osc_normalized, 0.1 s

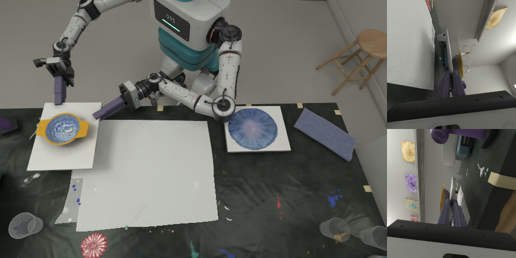R 691 -54 82, 60 80 -1, -1 0 -100, 10. L 632 91 82, 99 -14 0, 0 0 100, 10. Camera 717 562 809, -36 -23 -90, -66 75 7

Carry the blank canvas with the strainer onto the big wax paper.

[-0.013, 0.092, 0.001, 0.000, 0.000, 0.000, 0.90, -0.014, 0.091, 0.003, 0.000, 0.000, 0.000, 1.00]
